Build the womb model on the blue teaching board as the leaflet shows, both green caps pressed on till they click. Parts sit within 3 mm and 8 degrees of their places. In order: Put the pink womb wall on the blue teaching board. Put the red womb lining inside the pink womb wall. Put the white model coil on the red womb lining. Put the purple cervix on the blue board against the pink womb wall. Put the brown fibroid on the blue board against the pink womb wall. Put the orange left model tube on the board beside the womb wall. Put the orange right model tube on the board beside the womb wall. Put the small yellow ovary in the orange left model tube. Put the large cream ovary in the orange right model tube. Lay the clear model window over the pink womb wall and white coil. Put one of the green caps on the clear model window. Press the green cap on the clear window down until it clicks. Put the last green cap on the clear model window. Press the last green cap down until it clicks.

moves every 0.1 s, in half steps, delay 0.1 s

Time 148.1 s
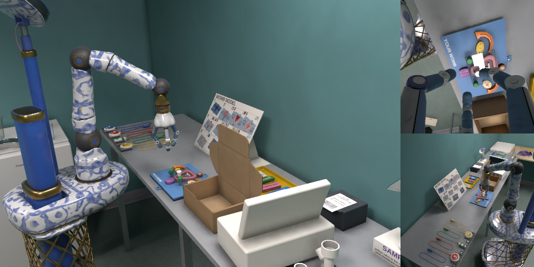C520 R454648641501600500595499469047t500469647i528516647m472516647e378554638

R446486500e450510442
R458498501
R476500501
hold
hold
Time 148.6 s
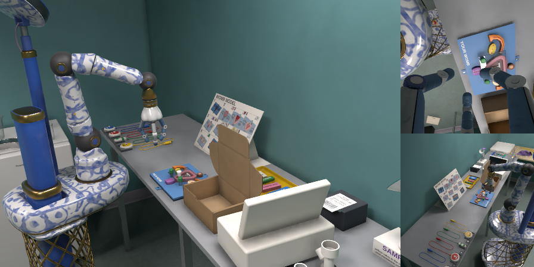C520 R442643641501600500595499469050t500467646i528516647m471517647e366556624

hold
hold
hold
hold
hold
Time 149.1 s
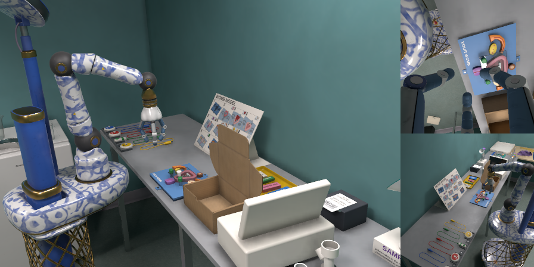C520 R442643641500600500595499469050t500467646i528516647m471517647e366556625

hold
hold
hold
hold
hold
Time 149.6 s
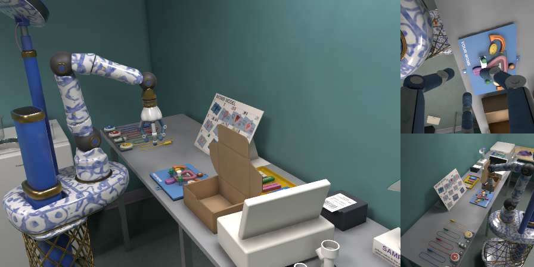C520 R442643641500600500595499469050t500467646i528516647m471517647e366556625

done
